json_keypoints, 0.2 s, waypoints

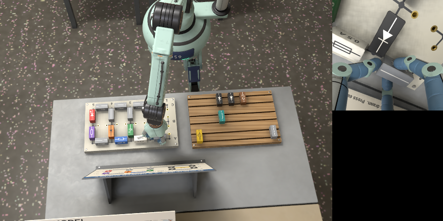R 494 -132 833, -1 1 -100, -1 100 1, 22, tips 0 -19 145, 17 9 144, -17 9 145. Base. Camera 1230 -128 2478, -46 2 -89, 7 100 -1
{"arm": {"points": [495.3, -132.6, 953.4, 494.3, -153.0, 833.2, 493.8, -110.8, 833.5], "thumb": [0.0, -18.9, 145.0], "index": [17.0, 9.3, 144.5], "middle": [-16.8, 9.0, 145.0]}, "base": [0.0, 0.0, 0.000]}

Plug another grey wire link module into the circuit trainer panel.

{"arm": {"points": [494.6, -129.7, 939.4, 493.5, -142.7, 819.3, 493.1, -115.3, 819.5], "thumb": [0.0, -2.2, 136.6], "index": [-6.2, -2.1, 130.3], "middle": [7.8, -3.3, 129.6]}, "base": [-0.1, 0.1, 0.000]}
